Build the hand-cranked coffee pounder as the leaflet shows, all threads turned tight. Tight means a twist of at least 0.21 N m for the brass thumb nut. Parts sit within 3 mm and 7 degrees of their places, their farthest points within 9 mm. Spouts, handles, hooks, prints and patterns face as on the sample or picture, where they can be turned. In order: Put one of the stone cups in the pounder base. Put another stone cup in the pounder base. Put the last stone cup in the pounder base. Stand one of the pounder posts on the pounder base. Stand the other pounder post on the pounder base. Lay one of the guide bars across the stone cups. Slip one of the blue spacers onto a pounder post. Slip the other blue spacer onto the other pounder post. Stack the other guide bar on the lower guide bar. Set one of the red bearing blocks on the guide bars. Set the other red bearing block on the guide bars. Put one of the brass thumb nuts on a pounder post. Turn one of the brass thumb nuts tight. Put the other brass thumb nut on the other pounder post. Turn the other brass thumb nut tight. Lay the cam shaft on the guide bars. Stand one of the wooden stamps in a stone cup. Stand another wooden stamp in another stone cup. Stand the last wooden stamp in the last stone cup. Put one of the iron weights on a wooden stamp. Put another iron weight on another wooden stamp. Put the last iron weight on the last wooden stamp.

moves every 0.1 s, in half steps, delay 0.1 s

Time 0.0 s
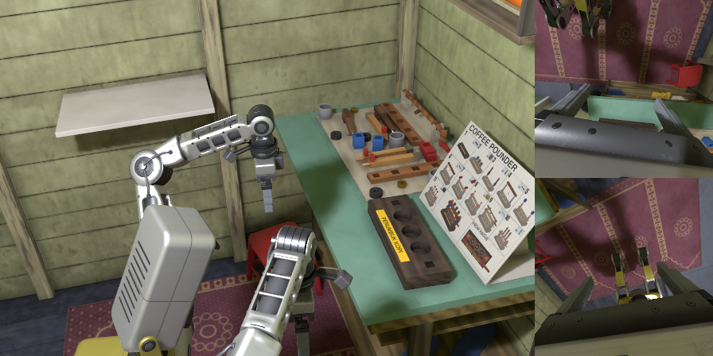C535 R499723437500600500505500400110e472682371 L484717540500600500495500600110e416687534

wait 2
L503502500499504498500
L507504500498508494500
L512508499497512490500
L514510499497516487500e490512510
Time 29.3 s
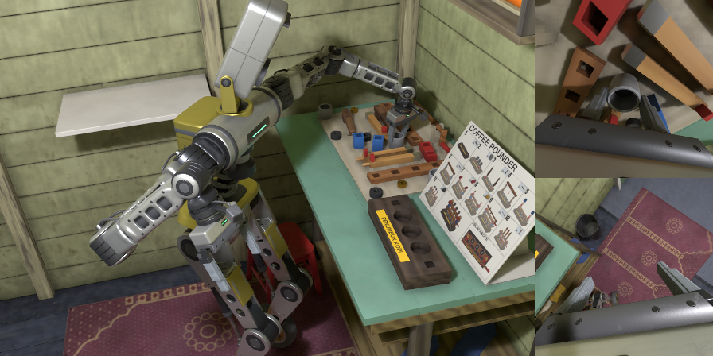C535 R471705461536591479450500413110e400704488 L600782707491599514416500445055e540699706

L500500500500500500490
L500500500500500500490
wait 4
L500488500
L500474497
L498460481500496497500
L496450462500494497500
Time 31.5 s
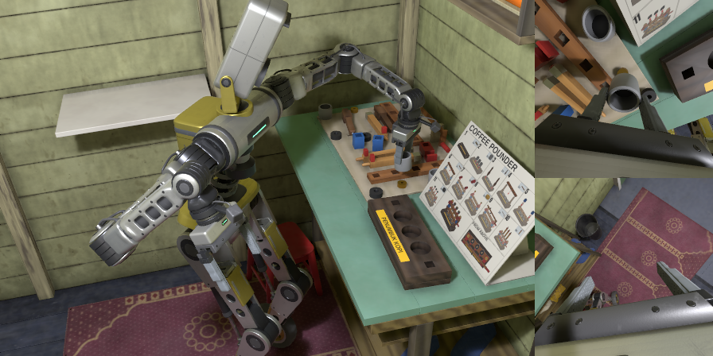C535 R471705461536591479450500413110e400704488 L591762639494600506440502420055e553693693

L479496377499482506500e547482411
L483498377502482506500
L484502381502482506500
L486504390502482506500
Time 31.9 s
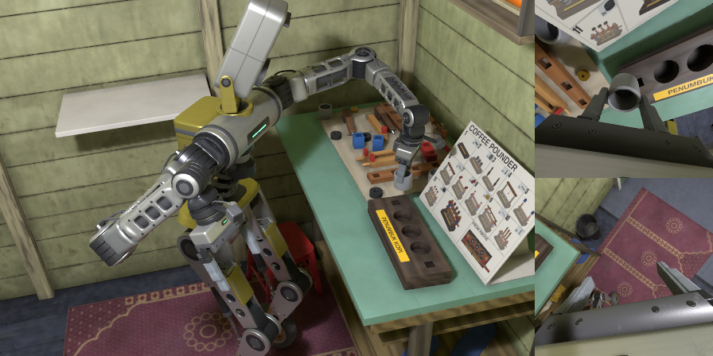C535 R471705461536591479450500413110e400704488 L586761612489599506451500413055e563690672

L487512414502484506500
L489522440502490503500
L494530469501494502500
L499532488
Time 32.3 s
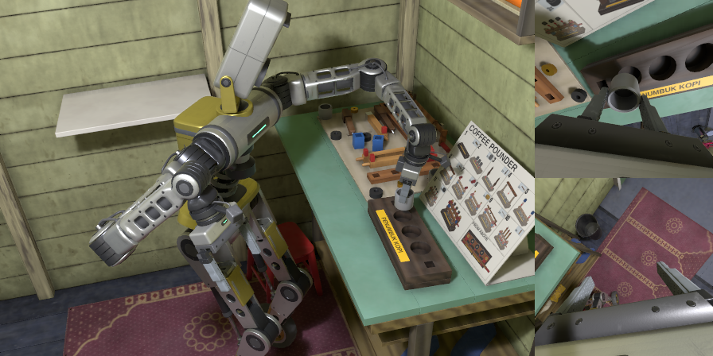C535 R471705461536591479450500413110e400704488 L583763593485599506461500408055e567692654

L500524500
L501516502
hold
L500502500
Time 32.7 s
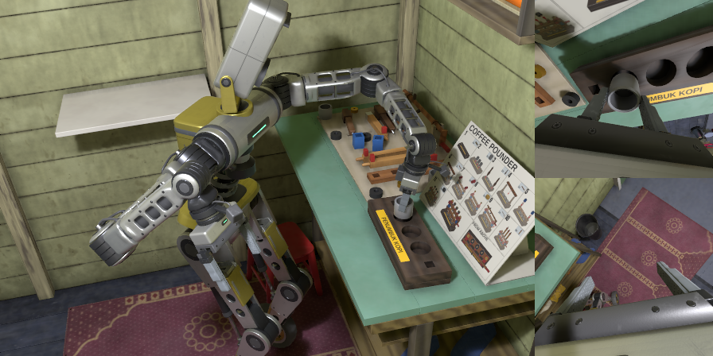C535 R471705461536591479450500413110e400704488 L583770591484599506463500407055e568695652

hold
hold
L501502502
L500506503
L500512503
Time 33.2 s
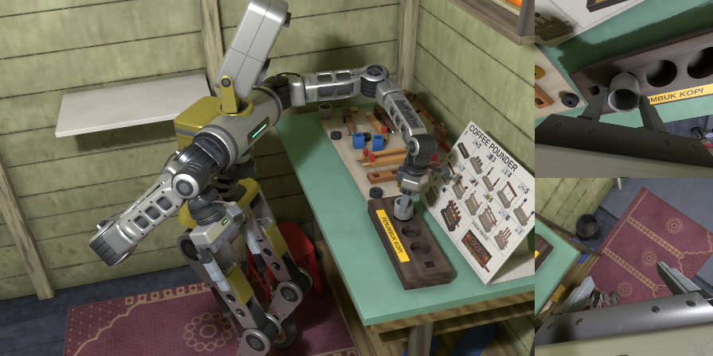C535 R471705461536591479450500413110e400704488 L583770591484599506463500407055e568696652

L500516500500502500500
L500516500
L500516500
L500518500
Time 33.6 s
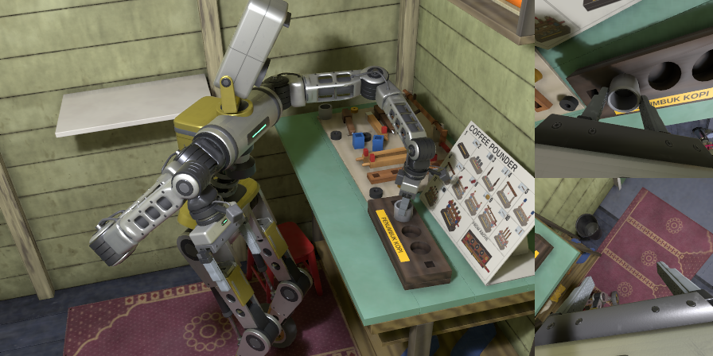C535 R471705461536591479450500413110e400704488 L583774591484599507462500408055e568697652

L499518498
L499516498
L500514500
L501512502
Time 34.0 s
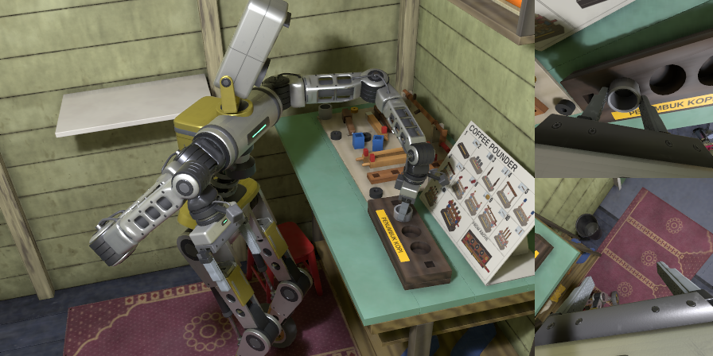C535 R471705461536591479450500413110e400704488 L583778591484599507462500408055e568699651

L500508500
L500504500
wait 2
L500500500
hold
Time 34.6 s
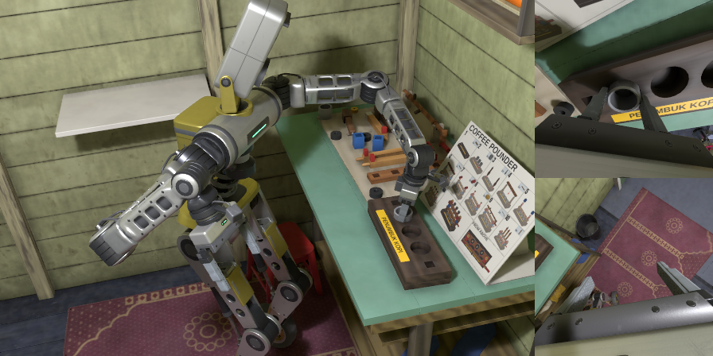C535 R471705461536591479450500413110e400704488 L583779591484599507462500408055e568700650

hold
hold
L500500500500500500510
hold
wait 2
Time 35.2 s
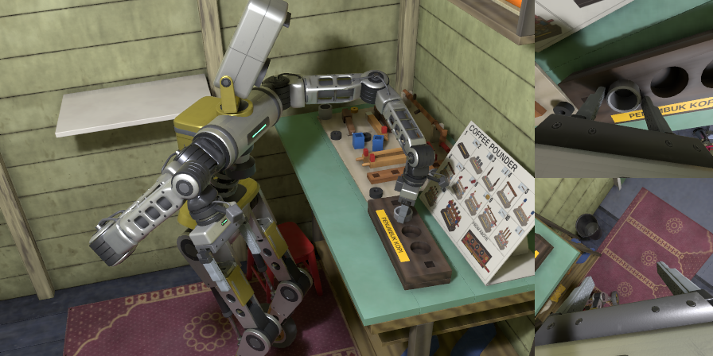C535 R471705461536591479450500413110e400704488 L583779591484599507462500408065e568700651

L500496500
L500488500
L499476506497500500500
L499464518493504500500
L498462540486510498500
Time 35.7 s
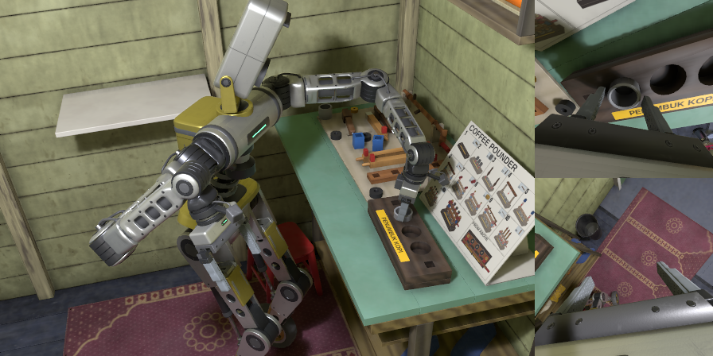C535 R471705461536591479450500413110e400704488 L583776591484599506462499408065e568699652

L497470565478516494500
L504480583471522492509
L518488592467526487500
L536492596467528480500
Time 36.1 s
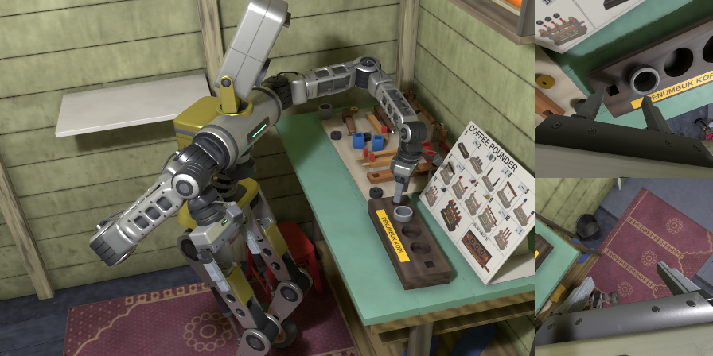C535 R471705461537591479451500413110e400704488 L583770604488599492451487414074e563696673

L555492594470528475500
L570488587475526471500
L584484579480524467500
L595484571483522465500
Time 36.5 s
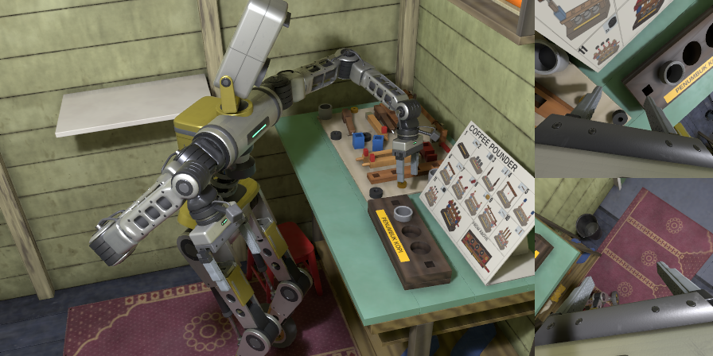C535 R471705461537591479451500413110e400704488 L592768622500596472433479428074e550699696

L600486561489518463500
L595492551494514466500
L575504538498512474500
L550516522498508481500e510502493
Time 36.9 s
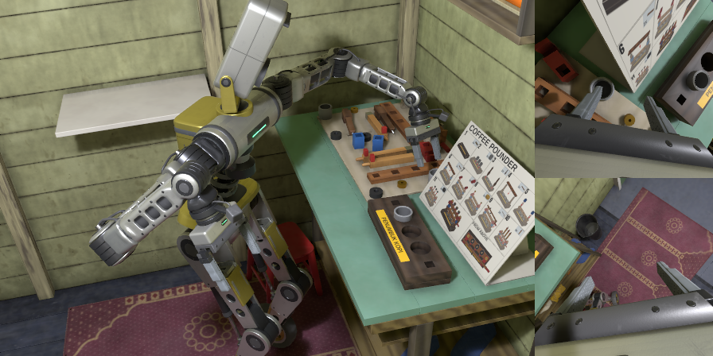C535 R471705461537591479450500413110e400704488 L615764639521589460419493442074e546700701

L524526512e510498493
L508528504e507502492
L503522500
L500514500
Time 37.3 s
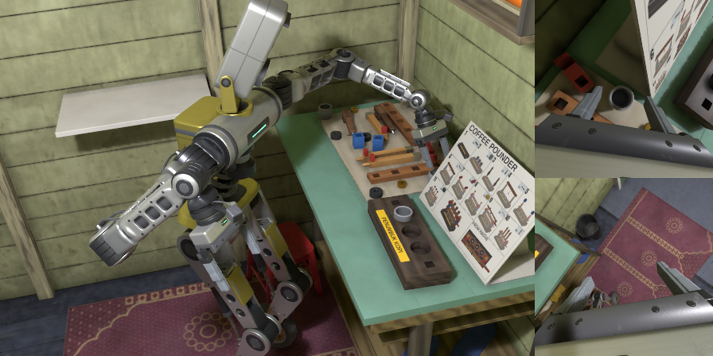C535 R471705461536591479450500413110e400704488 L622769642527587458416500445074e548700699

hold
L499502498
hold
hold
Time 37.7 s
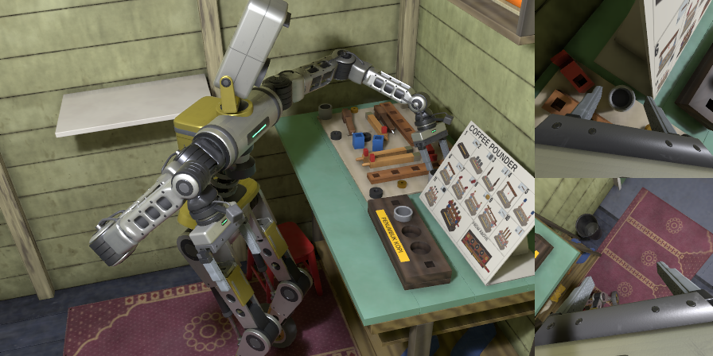C535 R471705461536591479450500413110e400704488 L622771642527587458416500445074e548701699

L500508500
L500516500
L499526498
L499534498500502497500
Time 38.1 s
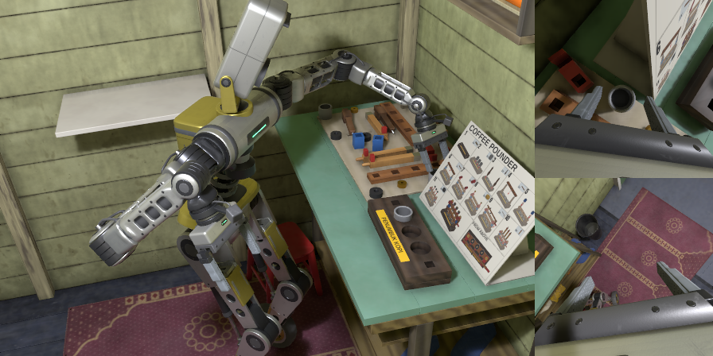C535 R471705461536591479450500413110e400704488 L622773642527587458416500445074e548701698

L498534501
L498528501500500500500
L500518500
L500512500
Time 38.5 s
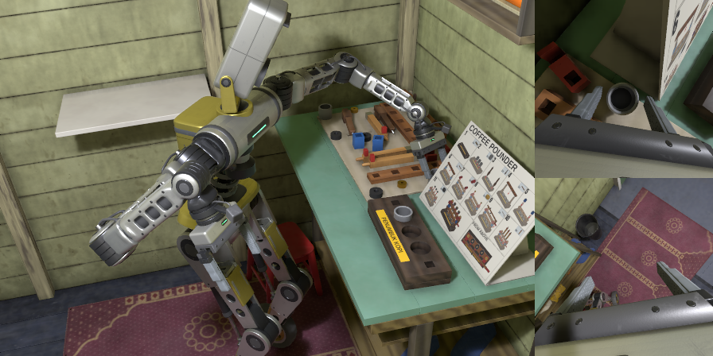C535 R471705461536591479450500413110e400704488 L622780642528586458416501446074e549703697

hold
hold
L500500500500500500460
L500500500500500500460
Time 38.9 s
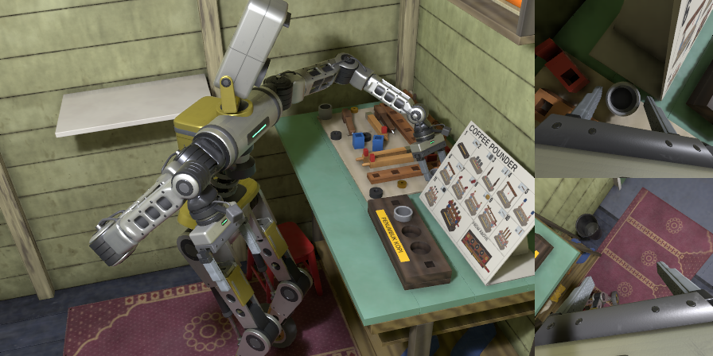C535 R471705461536591479450500413110e400704488 L622781642528586458416500446074e550704696

L500500500500500500460
L500500500500500500490
L500500500500500500490
L500500500500500500490
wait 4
L500488500
L502472499
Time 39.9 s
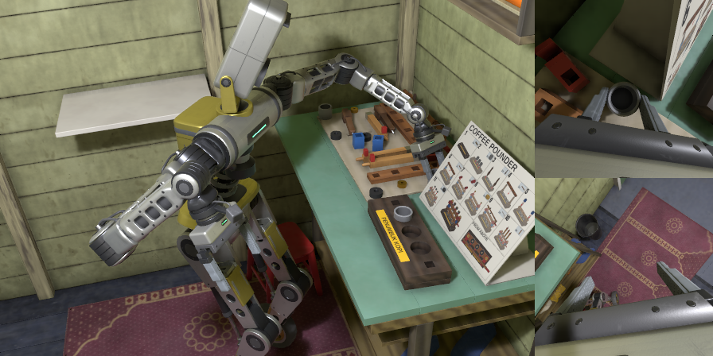C535 R471705461536591479450500413110e400704488 L622781642528586458416500446055e550704696

L502448499
L500430500
L500418500
L500412500
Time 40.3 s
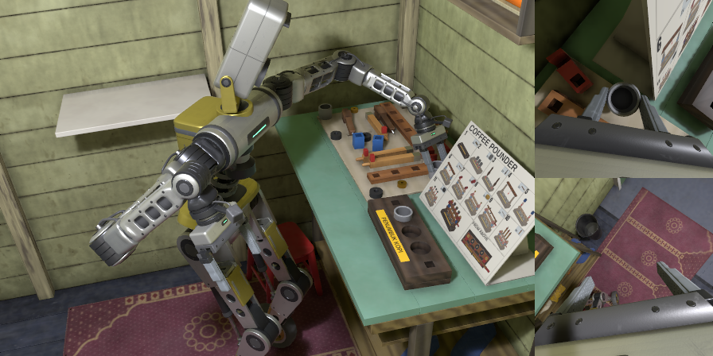C535 R471705461536591479450500413110e400704488 L622773642528587458416500446055e548701699

L500410500
L499410498
L499410498
L497410492
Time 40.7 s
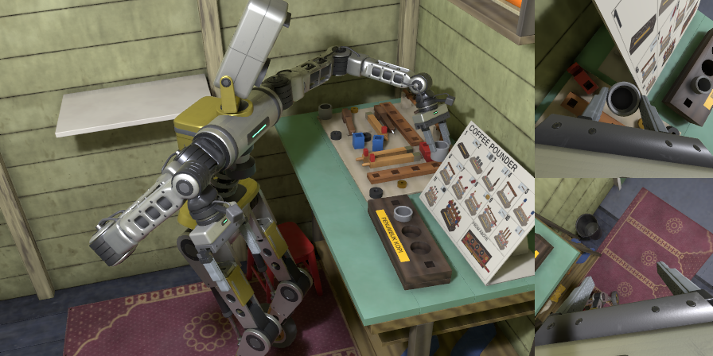C535 R471705461536591479450500413110e400704488 L622752642528587458416500446055e545698701

L488420474500496500500
L478432451500494500500
L465452428500490500500e512480486
L455472409500486500500
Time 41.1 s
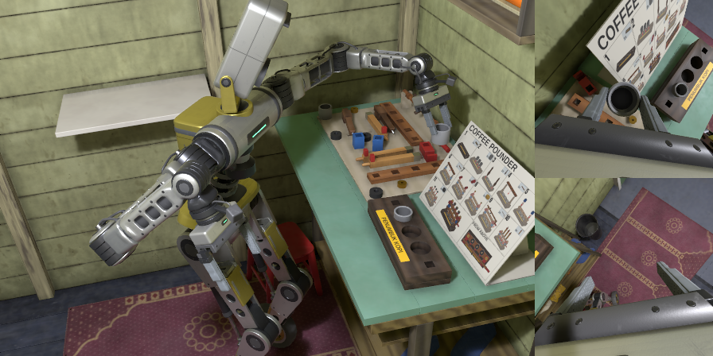C535 R471705461536591479450500413110e400704488 L620736638528587459417501444055e546695701

L448488396500486500500
L445498393498486501500
L444502392498484501500
L444506392498484501500e539476442
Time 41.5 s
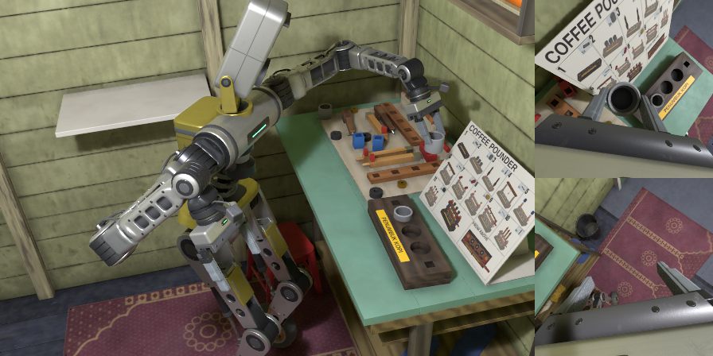C535 R471705461536591479450500413110e400704488 L608730614533587463424501435055e551691695

L449520398500486500500
L454538407500486500500
L456564417498488501500
L461580427497488500500
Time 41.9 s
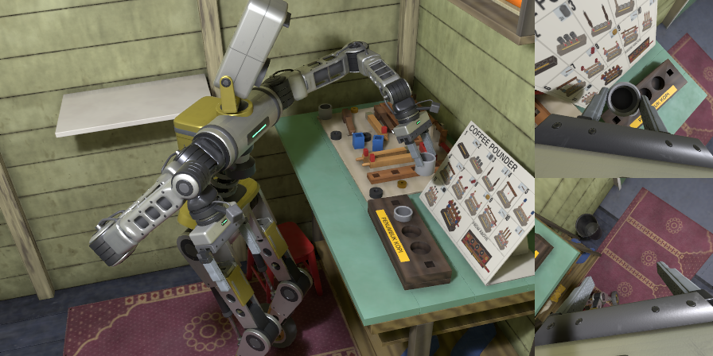C535 R471705461536591479450500413110e400704488 L597735592537587467432501427055e560688680

L463590432498490501500
L468590439500492500500
L476582453500492500500e516528439
L482568466
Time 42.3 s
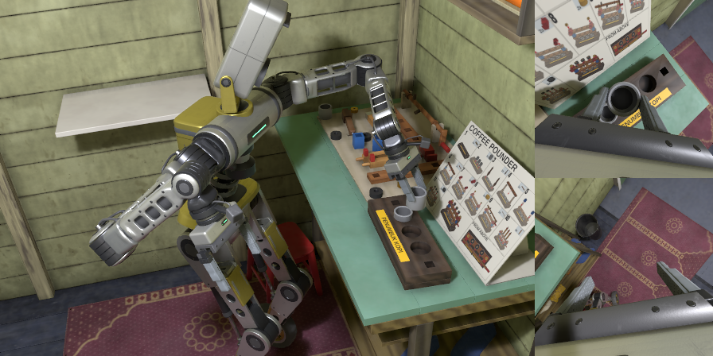C535 R471705461536591479450500413110e400704488 L589752578539587469437500422055e566694664

L489552483
L496540495
L500528500500498500500
L500516500
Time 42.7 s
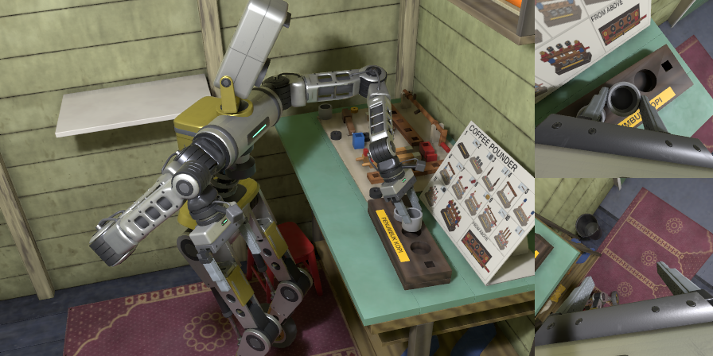C535 R471705461536591479450500413110e400704488 L586767572540587470439500421055e567699657

L500506500
hold
hold
L500502500
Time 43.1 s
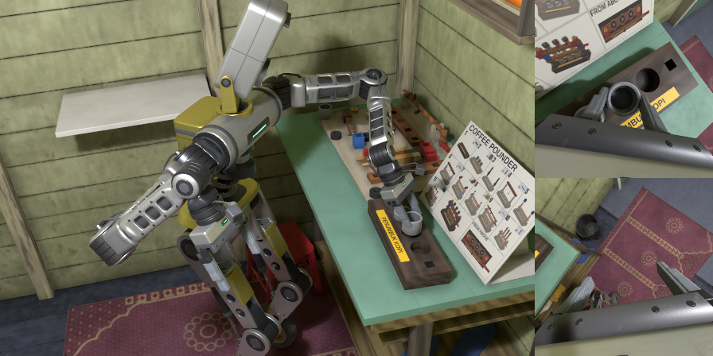C535 R471705461536591479450500413110e400704488 L586769572540587470440500420055e567701657

L500506500
L501510502
L501514502
L500518500
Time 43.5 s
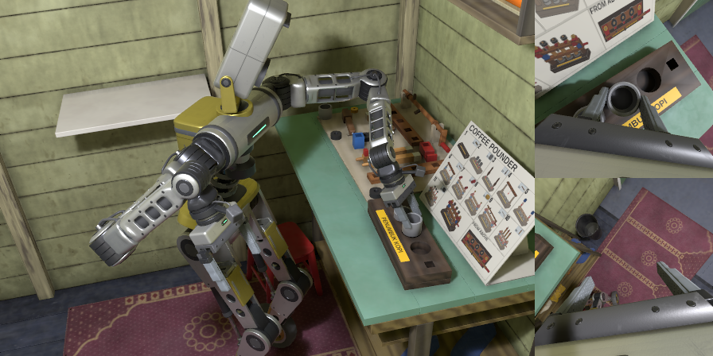C535 R471705461536591479450500413110e400704488 L587771572540587470440500420055e567701657

L499518498
L500518500
L498518501
L498516501
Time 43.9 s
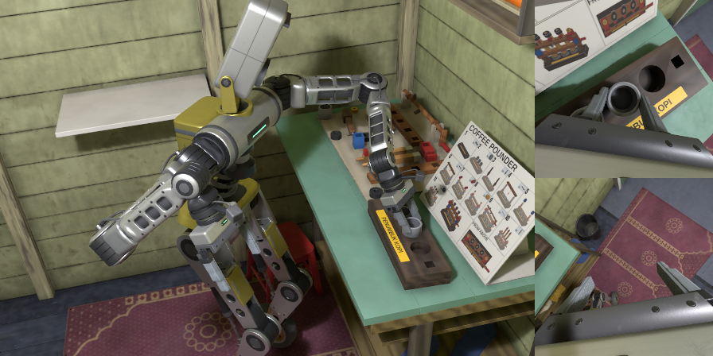C535 R471705461536591479450500413110e400704488 L587776572540587470440500420055e567704656

L500514500
L500512500
L500508500
hold
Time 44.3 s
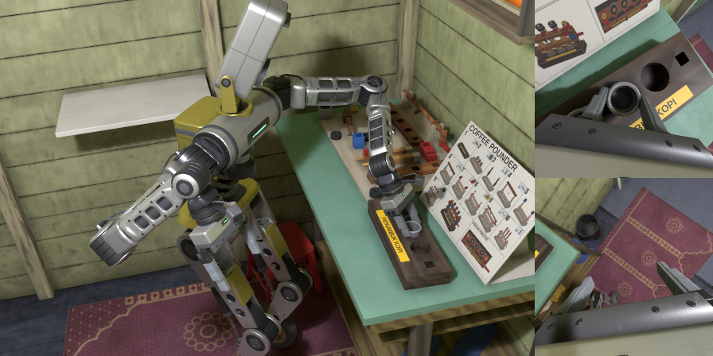C535 R471705461536591479450500413110e400704488 L586778572540587470440500420055e567706656

hold
L500504500500500500510
hold
hold
hold
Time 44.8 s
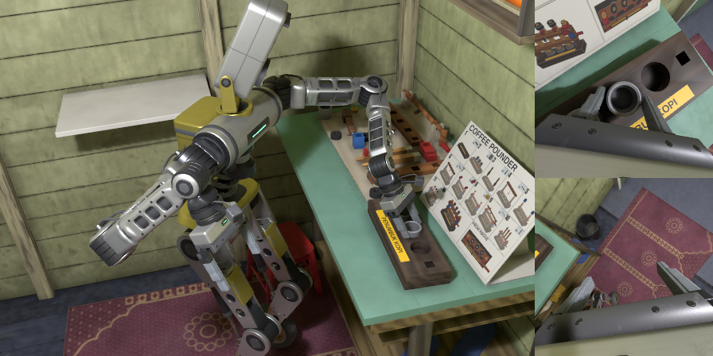C535 R471705461536591479450500413110e400704488 L586779572540587470440500420065e567706655

L500492500e501490504
L500482500e501484502
L500470510e500480513
L501460524501502502500e497476532
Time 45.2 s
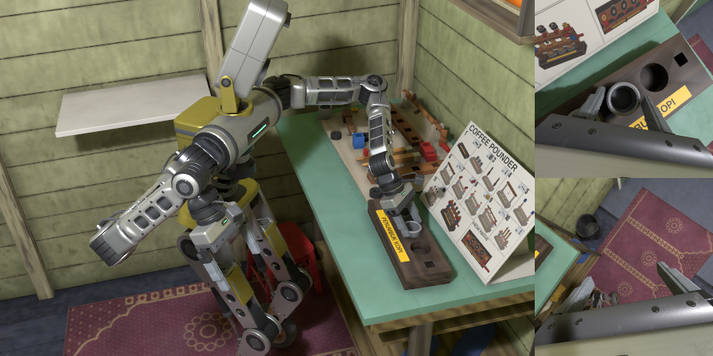C535 R471705461537591479450500413110e400704488 L586777572540587470440500420065e567704656

L501462547502504503500e493472550
L503472576505504506500
L506482599508504507509
L507492614508504507500
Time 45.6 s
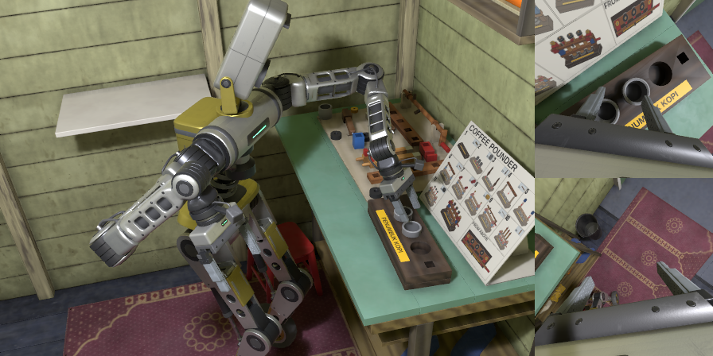C535 R471705461536591479450500413110e400704488 L587770582537588471438500422065e565699667

L506498622509504508500
L504498623509506508500e443492597
L504498623509506508500
L506498622509506508500
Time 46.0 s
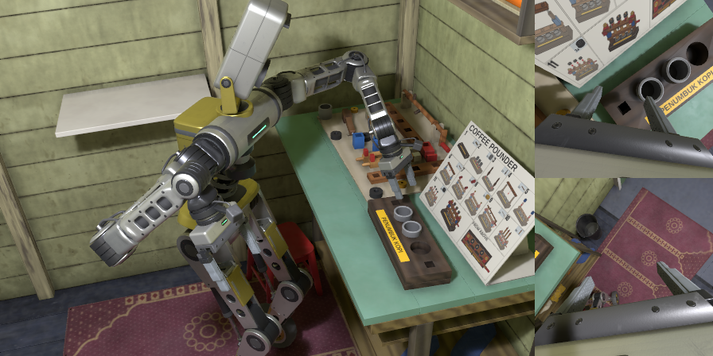C535 R471705461537591479450500413110e400704488 L588768608531592475435502424074e555697689

L501498623510506510500
L496496622510506507500
L488498623510504507500
L480498621509506508500
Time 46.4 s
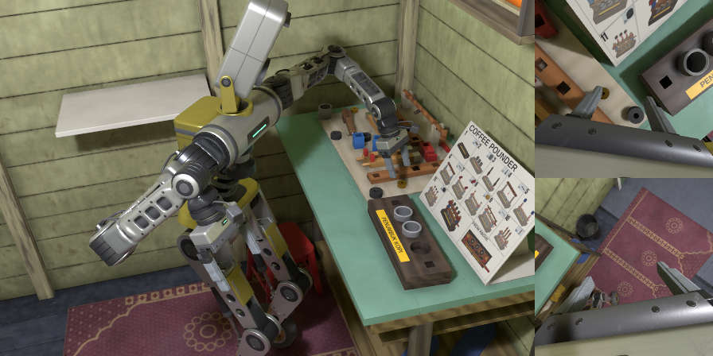C535 R471705461537591479451500413110e400704488 L588767636525595480432502427074e539699707

L476498620509506508500
L473498619510506510500e417518536
L472496620512506509500
L472498620509506508500
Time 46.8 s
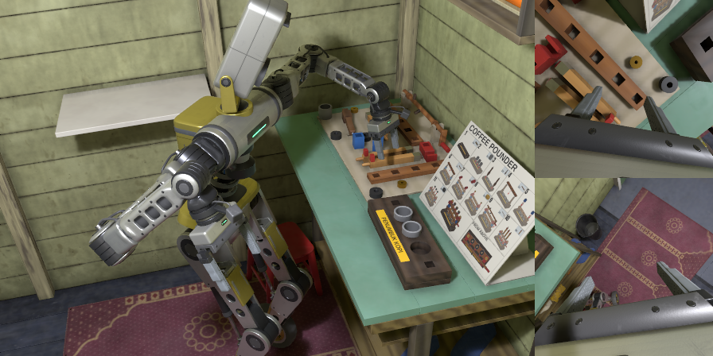C535 R471705461537591479451500413110e400704488 L583767663518597486429503430074e520702717

L473498622509506508500
L472496620510506510500
L472496620512506509500e452506507
L472496620510506507500e455508504
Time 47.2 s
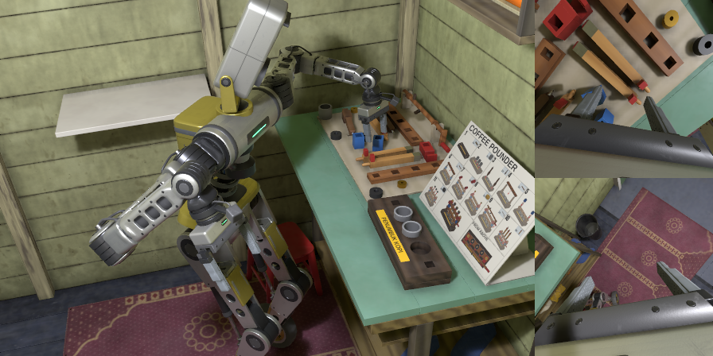C535 R471705461537591479451500413110e400704488 L577766689511599492425502434074e505703721

L468498618509506508500e460500503
L462498618509506508500e464494502
L455496615512506509500e466494501
L450496612510506507500e467496500
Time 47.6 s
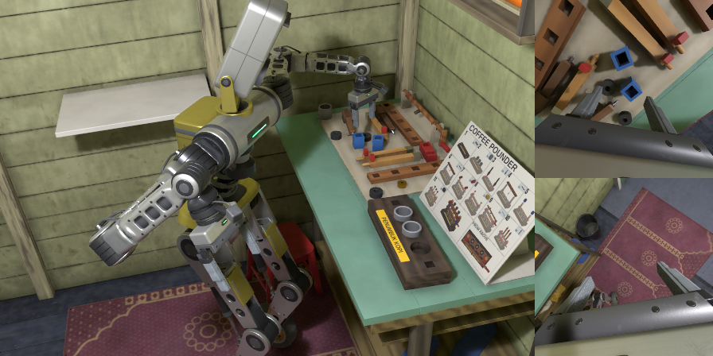C535 R471705461536591479450500413110e400704488 L570766716505600498422502437074e496704722

L446496610509506508500e469494499
L442496608509504508500e474492500
L440496609509504508500e476492498
L440496609509506508500e484488499
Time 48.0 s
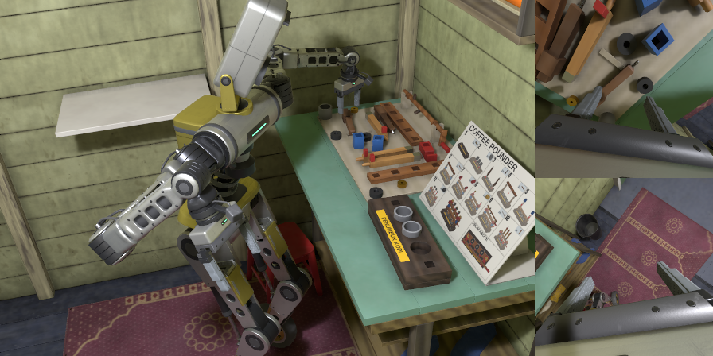C535 R471705461537591479450500413110e399703488 L560764738499600504420502440074e489702722

L442498605509506508500e492490499
L446500600510506507500e497496500
L455506585509504505500e506496501
L465516562506504505500e508506501
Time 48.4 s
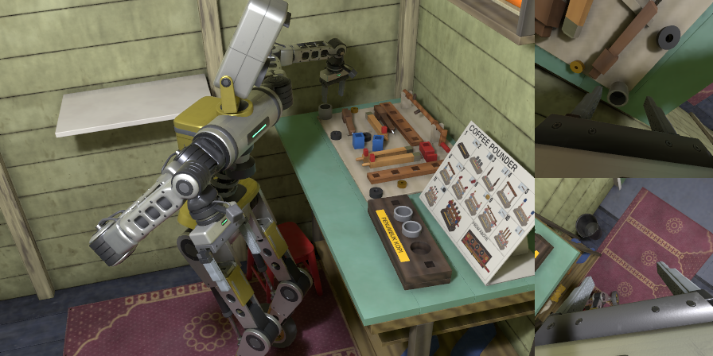C535 R471705461536591479450500413110e400704488 L546764761494599510418501443074e487701722

L481524537
L493530518
L498528504501500502500
L500522500
